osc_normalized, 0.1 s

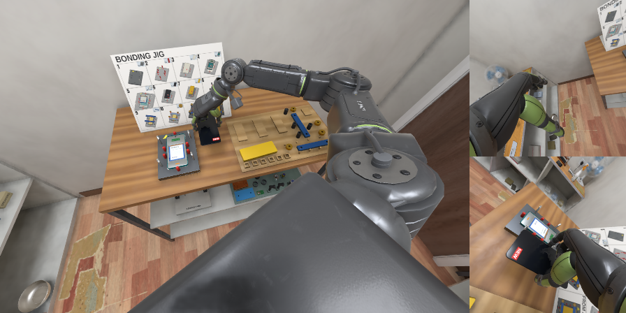R 499 -227 113, 6 -1 -100, 38 93 1, 47, tips 15 5 124, 15 89 125, 6 44 66, -10 41 59, -21 41 54. L 402 370 478, 0 0 -100, -100 0 0, 96, tips 15 12 123, 21 -106 124, 4 -106 125, -13 -107 122, -28 -104 102. Base. Head -37 56. Camera 79 -42 581, 45 -33 -83, -60 -80 0

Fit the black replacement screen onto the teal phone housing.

[0.039, 0.138, -0.007, 0.000, 0.000, 0.000, 0.34, 0.000, 0.000, 0.000, 0.000, 0.000, 0.000, 0.000, 0.000, 0.000, 0.000, 0.000, 0.000, 0.000, 0.000, 0.000, 0.000, 0.000, 0.000, 0.000, 0.000, 0.000, -1.00, 0.000, 0.000, 0.000, 0.000, 0.000, 0.000, 0.000, 0.000, 0.000, 0.000, 0.000, 0.000, 0.000, 0.000, 0.000, 0.000, 0.000, 0.000, 0.000, 0.000]
